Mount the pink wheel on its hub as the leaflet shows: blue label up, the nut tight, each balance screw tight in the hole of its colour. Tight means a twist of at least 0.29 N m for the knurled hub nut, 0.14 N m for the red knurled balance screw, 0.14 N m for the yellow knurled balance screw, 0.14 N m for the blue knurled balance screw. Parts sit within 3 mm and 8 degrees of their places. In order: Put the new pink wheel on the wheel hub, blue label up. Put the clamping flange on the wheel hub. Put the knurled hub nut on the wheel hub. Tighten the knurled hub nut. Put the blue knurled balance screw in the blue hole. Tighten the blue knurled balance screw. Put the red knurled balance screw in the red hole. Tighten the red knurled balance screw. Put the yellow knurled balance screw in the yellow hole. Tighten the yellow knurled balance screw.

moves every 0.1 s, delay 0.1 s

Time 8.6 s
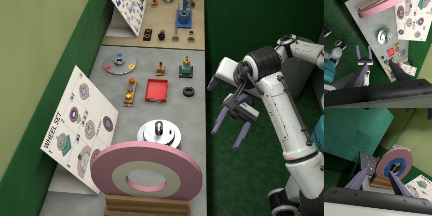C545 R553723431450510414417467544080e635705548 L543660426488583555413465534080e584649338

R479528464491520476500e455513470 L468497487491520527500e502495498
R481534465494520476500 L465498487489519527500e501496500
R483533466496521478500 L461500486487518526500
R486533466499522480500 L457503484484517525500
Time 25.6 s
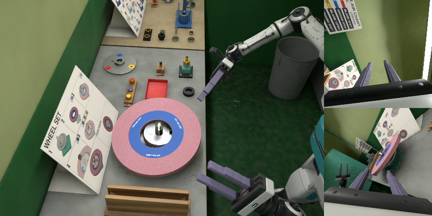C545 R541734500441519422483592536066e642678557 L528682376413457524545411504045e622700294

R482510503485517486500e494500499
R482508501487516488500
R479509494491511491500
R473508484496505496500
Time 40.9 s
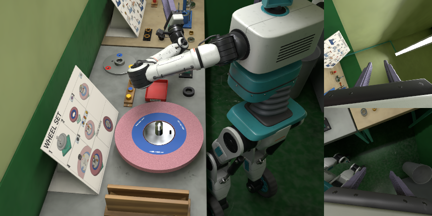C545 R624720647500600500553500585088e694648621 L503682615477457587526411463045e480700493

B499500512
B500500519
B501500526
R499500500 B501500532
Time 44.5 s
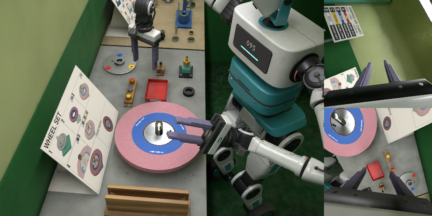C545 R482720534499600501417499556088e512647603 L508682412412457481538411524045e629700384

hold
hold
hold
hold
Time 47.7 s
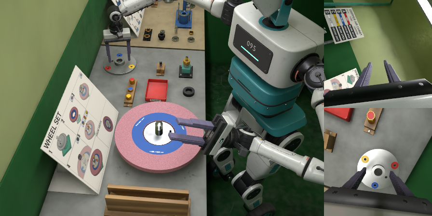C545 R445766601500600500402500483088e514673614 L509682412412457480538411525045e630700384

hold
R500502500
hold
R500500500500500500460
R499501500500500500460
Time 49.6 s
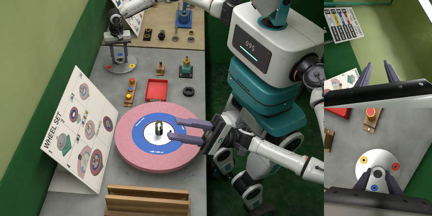C545 R445769602501600501401501483053e514674614 L508682412412457480537411525045e630701384

R506460476499514501500
R509462473499516501500
R510468471500517501500
R512474469500518500500
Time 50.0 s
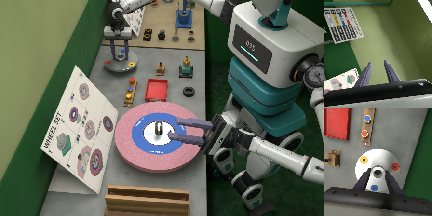C545 R448757592500600500400500507053e517671617 L508682412412457480538411525045e630700384

R511475467499518500500
R512476468499518500500
R513477468499518501500
R513477468500518501500
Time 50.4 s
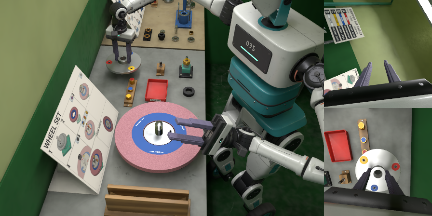C545 R452751581501600500405500531053e517669617 L508682412412457480538411525045e630700384

R513478467500517500500
R513478467499517500500
R513480466499518500500e494492492
R513480467500518500500e492491489
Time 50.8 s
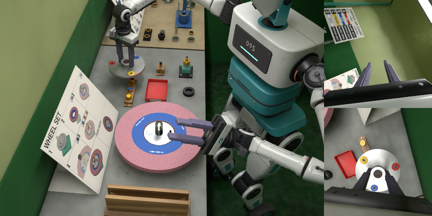C545 R459745565500600500419500559053e515667615 L508682412412457480538411525045e630700384

R514480467500518500500e492490488
R514481467499518501500e492489487
R514481467499518501500
R513481467500518500500
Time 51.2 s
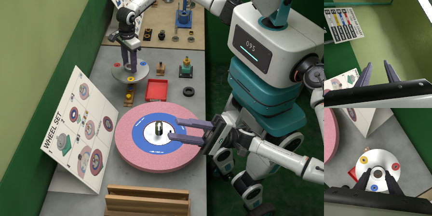C545 R463741553500600500437500578053e512663610 L508682412412457480538411525045e630701384

R513482467500518500500
R513483466499517500500
R514483466499517500500
R514483467500518500500
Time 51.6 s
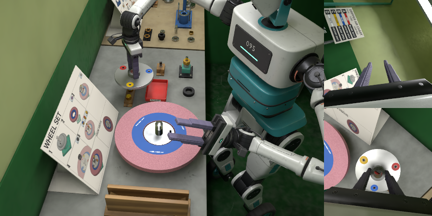C545 R469736539500600500461500592053e507660602 L508682412412457480538411525045e630700384

R514483467500518501500e492488478
R514483467499518501500e493487477
R514483467499518500500e493488475
R514484467499518500500e494489475
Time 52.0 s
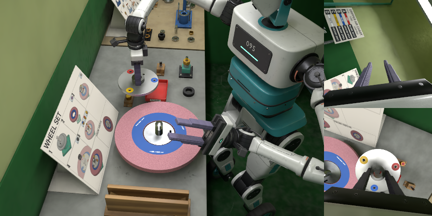C545 R475732523500600500492500600053e503656593 L508682412412457480538411525045e630700384

R514485466500517501500e495488474
R514485467500517500500e496488473
R514485467499518500500e497489473
R513485467499518501500e498491472
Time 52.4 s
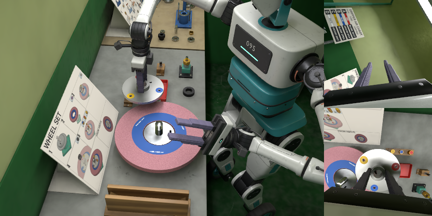C545 R481730508501600501520499598053e501652581 L508682412412457480538411525045e630700384

R514485466499517500500e499491471
R514486466499517500500e500490470
R515487467499518500500e501491469
R515487467500518501500e503492469
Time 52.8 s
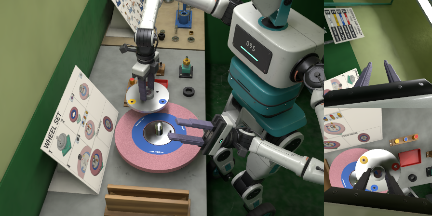C545 R486727493500600500546500589053e500649568 L508682411412457480538411525045e630700384

R514488467500518500500e504493468
R514488466499518500500e506492469
R514489467499518501500e507493469
R514491468499517501500e508494469
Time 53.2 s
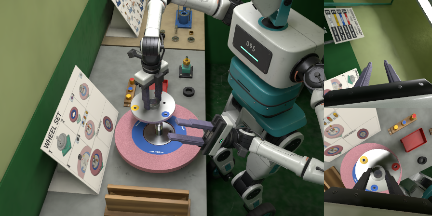C545 R492726479501600501570499572053e501647554 L508682411412457480538411525045e630700384

R513493470499516500500e509494470
R511496474499514500500e510494473
R508500482499510501500e507497481
R505504491499506501500e502502490
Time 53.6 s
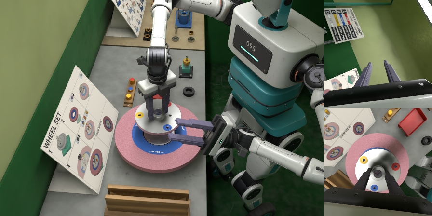C545 R497726467501600500584499555053e505645541 L508682411412457480538411525045e630700384

R502501498500503500500e501501495
Re501499498
hold
R502491500
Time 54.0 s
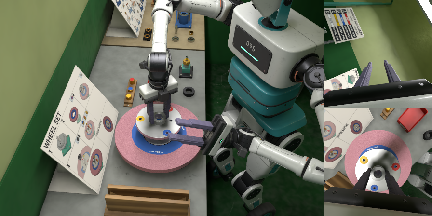C545 R498730465500600501587499550053e505646538 L508682411412457480538411525045e630700384

hold
R501493501
R501494502
R501495502
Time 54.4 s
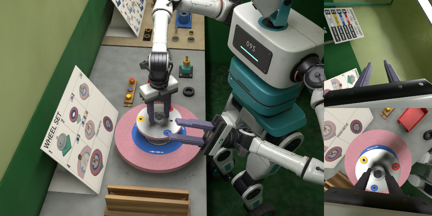C545 R498730465500600500587500550053e505646538 L508682411412457480538411525045e630700384

R501496501
R501497501
R501498501
R501498501
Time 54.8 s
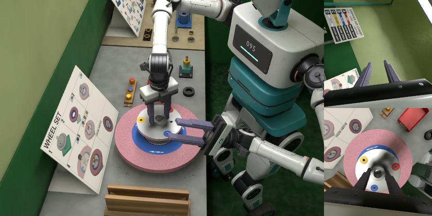C545 R498732465500600500587500550053e505647538 L508682411412457480538411525045e630700384

R501497500
R501497500
R501498500
R502498500
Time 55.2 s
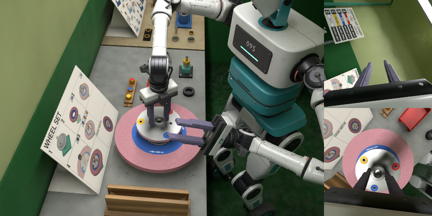C545 R498735465500600500587500550053e505648538 L508682411412457480538411525045e630700384

R502497500
R501497500
R502498500
R502498501
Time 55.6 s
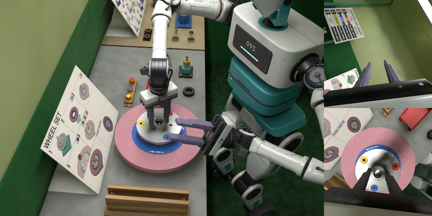C545 R498737465500600500587500550053e504650538 L508682411412457480538411525045e630700384

R502497500
R502497500
R501498500
R502498500
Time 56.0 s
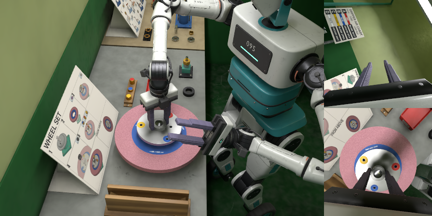C545 R498740465500600500587500550053e504651537 L508682411412457480538411525045e630700384

R502497500
R502497500
R502498500
R502498500
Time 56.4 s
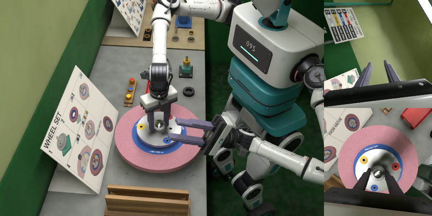C545 R498742465500600500587500550053e504652537 L508682411412457480538411525045e630700384

R502498500
R502498500
R502498500
R502498500
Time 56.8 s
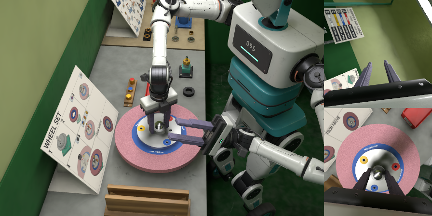C545 R498745465500600500587500550053e504653536 L508682411412457480538411525045e630700384

R502498500
R502497500
R502498500
R502499500
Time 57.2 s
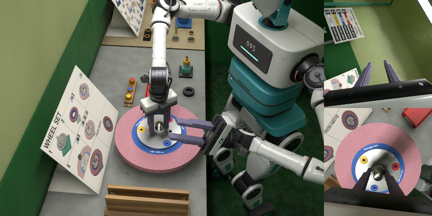C545 R498746465500600500587500550053e503654536 L509682412412457480538411525045e630700384

R501493500
hold
hold
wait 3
R501499500500501500514
